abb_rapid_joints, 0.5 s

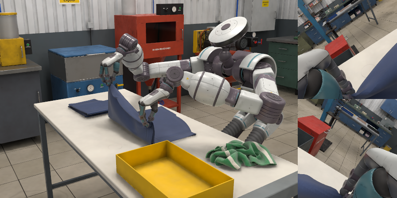R joints 117 36 -49 96 -131 94 -138, 897 -173 233, 13 1 -99, 99 1 13, 0, tips 19 47 152, 30 64 155, 4 64 154. L joints 118 48 -66 101 52 -77 49, 896 222 116, 13 -1 -99, -99 0 -13, 0, tips 23 -45 153, 30 -64 155, 11 -61 155. Torso joints 239. Base. Camera 1642 1449 658, -50 -82 -29, -85 53 -1
T_ROB_R: MoveAbsJ [117.4,36.5,-49.2,96.1,-130.8,93.6,-137.8], vmax, fine, tool0;
T_ROB_R: g_MoveTo 0.0;
T_ROB_R: Set_thumb [19.1,47.4,152.4];
T_ROB_R: Set_index [29.9,63.9,155.3];
T_ROB_R: Set_middle [3.6,63.5,154.4];
T_ROB_L: MoveAbsJ [117.7,48.1,-65.9,100.5,52.2,-77.2,49.3], vmax, fine, tool0;
T_ROB_L: g_MoveTo 0.0;
T_ROB_L: Set_thumb [23.1,-45.0,153.5];
T_ROB_L: Set_index [30.5,-64.3,155.5];
T_ROB_L: Set_middle [10.8,-61.5,154.8];
Set_torso [238.6];
Set_base [0.0,0.0,0.0];

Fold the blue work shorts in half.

T_ROB_R: MoveAbsJ [117.3,36.3,-49.3,95.5,-130.9,93.2,-138.0], vmax, fine, tool0;
T_ROB_R: Set_thumb [26.0,82.1,136.7];
T_ROB_R: Set_index [28.3,36.8,142.3];
T_ROB_R: Set_middle [6.6,52.1,147.8];
T_ROB_L: MoveAbsJ [117.5,47.9,-66.1,99.9,52.1,-76.9,49.0], vmax, fine, tool0;
T_ROB_L: g_MoveTo 0.4;
T_ROB_L: Set_thumb [26.3,-82.4,136.3];
T_ROB_L: Set_index [28.1,-36.7,142.6];
T_ROB_L: Set_middle [7.4,-48.3,147.4];
Set_base [-99.9,0.0,0.1];
